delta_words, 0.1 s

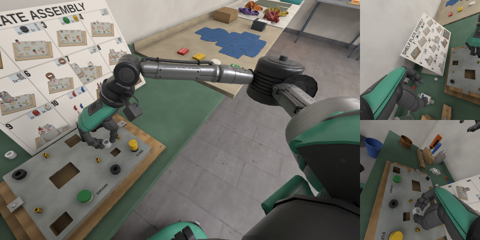R -184 376 237, 1 100 0, -91 1 -42, 14, tips 15 30 124, 24 59 126, 6 60 125, -10 43 56, -22 42 51. L -471 142 77, -1 100 -3, 18 -3 -98, 35, tips 15 -22 125, 24 -72 126, 7 -72 126, -10 -41 66, -21 -39 60. Base. Head -31 42. Camera 479, 5 75 66, 100 -7 0

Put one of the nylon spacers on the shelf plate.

R left 22 down 3 near 28 tipaway 0 close 14t502512497i498491497m500495498r500500500l500500500 L right 0 tipaway 0 close 1t500500500i500500500m500500500l500500500 B500500500
